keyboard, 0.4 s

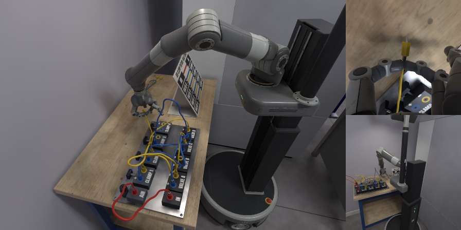R -179 696 814, 1 99 14, 91 -7 41, 0, tips 0 -11 158, 30 95 176, 0 9 161, -30 94 176. Base. Camera 747, -1 65 76, 100 2 0

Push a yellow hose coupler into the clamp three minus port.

> d10 r13 s22 k8 q2 l4
